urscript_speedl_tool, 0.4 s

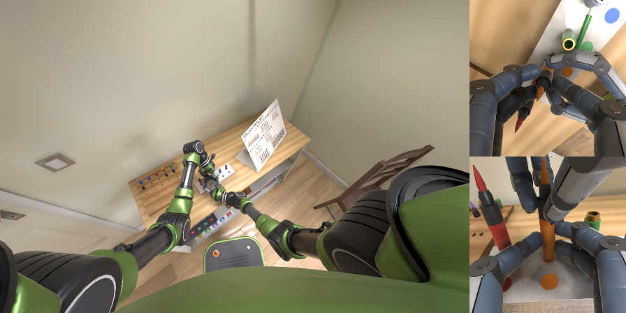R -161 874 400, -59 11 80, 81 0 59, 8, tips 0 -12 145, 12 13 146, -12 12 146. L -160 831 403, -13 99 4, 87 14 -47, 10, tips 0 13 144, 12 -16 146, -12 -11 145. Base. Camera 939, 0 84 54, 100 0 0

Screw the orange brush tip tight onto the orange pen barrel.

speedl(in_tool([0.000, 0.000, 0.000, 0.00, 0.00, 0.00]), a=5) # right
rq_move(255) # right
set_thumb([0.000, 0.000, 0.000]) # right
set_index([0.000, 0.000, 0.000]) # right
set_middle([0.000, 0.000, 0.000]) # right
speedl(in_tool([0.003, -0.002, -0.001, 0.00, -0.24, -2.04]), a=5) # left
rq_move(211) # left
set_thumb([0.000, 0.008, 0.002]) # left
set_index([0.000, -0.004, 0.001]) # left
set_middle([0.000, -0.014, 0.002]) # left
set_base([0.000, 0.000, 0.000])
